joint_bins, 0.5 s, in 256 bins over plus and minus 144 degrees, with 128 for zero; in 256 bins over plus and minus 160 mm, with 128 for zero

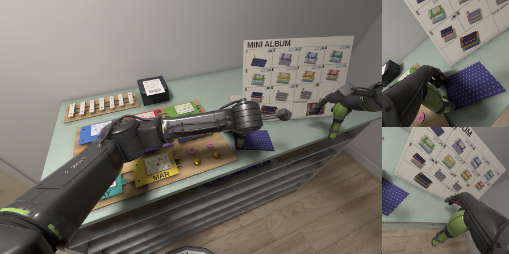R joints 82 72 -72 103 71 -68 31, 519 -372 903, 0 0 -100, 100 2 0, 96, tips 15 -10 124, 24 104 125, 6 104 125, -10 40 67, -21 39 60. L joints 71 -1 -78 85 32 -92 89, 512 -121 819, 3 -14 -99, -99 -14 -1, 56, tips 15 -9 125, 21 -83 126, 4 -75 125, -12 -73 122, -28 -76 110. Torso joints 301. Base. Head 6 46. Camera 103 5 1271, 69 7 -72, 10 -100 0

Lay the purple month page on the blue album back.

128 128 128 128 128 128 128 255 128 128 128 128 128 128 128 128 128 128 128 128 128 128 128 134 129 129 130 134 125 129 255 128 141 127 128 113 127 128 108 128 128 106 128 127 108 123 129 128 128 128 128 128
